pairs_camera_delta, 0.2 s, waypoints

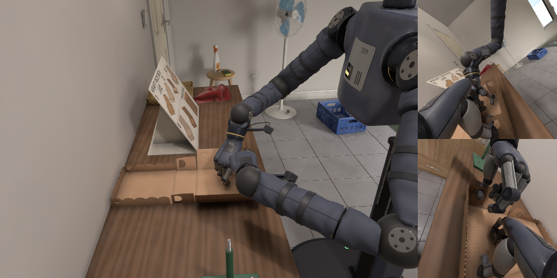R 77 137 1038, 5 86 50, -49 46 -74, 29, tips 16 16 107, 16 77 107, 6 43 74, -10 41 66, -22 39 60. L 117 107 954, 4 50 86, 3 86 -50, 29, tips 16 -16 107, 16 -78 108, 6 -44 75, -10 -40 66, -21 -39 60. Base. Camera 636, -5 -87 -50

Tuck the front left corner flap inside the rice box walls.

R: position x=+0 y=+3 z=+3 rotation rx=+0.6 ry=-0.6 rz=-0.4 grip=+4 thumb thumb_x=+0 thumb_y=+0 thumb_z=+0 index index_x=-1 index_y=+6 index_z=+3 middle middle_x=+0 middle_y=+0 middle_z=+0 ring ring_x=+0 ring_y=+0 ring_z=-1 little little_x=+1 little_y=+0 little_z=-1 | L: position x=+3 y=+0 z=+0 rotation rx=+0.3 ry=+0.0 rz=+0.0 thumb thumb_x=+0 thumb_y=+0 thumb_z=+0 index index_x=+0 index_y=+0 index_z=+0 middle middle_x=+0 middle_y=+0 middle_z=+0 ring ring_x=+0 ring_y=+0 ring_z=+1 little little_x=+1 little_y=+0 little_z=+0 | base forward=+0 left=+0 turn_left=+0.0
